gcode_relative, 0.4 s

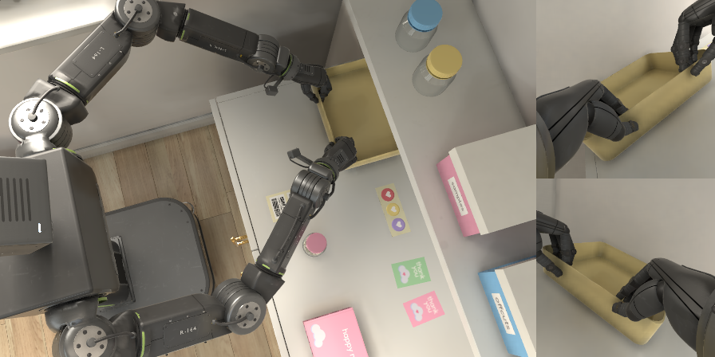R 676 85 60, 17 48 -86, 93 21 30, 4, tips 14 26 105, 16 43 106, 4 43 103, -10 40 102, -23 42 92. L 675 213 42, 21 -38 -90, -93 21 -30, 0, tips 15 -30 104, 16 -41 105, 3 -41 103, -10 -39 103, -23 -41 92. Camera 409 -207 1203, 7 21 -97, 96 -28 0

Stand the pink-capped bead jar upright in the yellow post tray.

T1 G91 G1 X-27.3 Y-49.0 Z41.2 A0.9 B2.7 C-2.9 S37.7
T1 M100 (thumb) -1.1 -17.2 -0.1
T1 M100 (index) 0.6 19.2 -0.1
T1 M100 (middle) 0.0 19.6 2.1
T1 M100 (ring) 0.0 22.9 0.8
T1 M100 (little) -0.3 23.1 0.0
T2 G91 G1 X0.2 Y0.3 Z0.1 A0.0 B0.0 C0.0 S0.5
T2 M100 (thumb) -1.3 -1.0 -0.8
T2 M100 (index) 0.3 -1.1 1.0
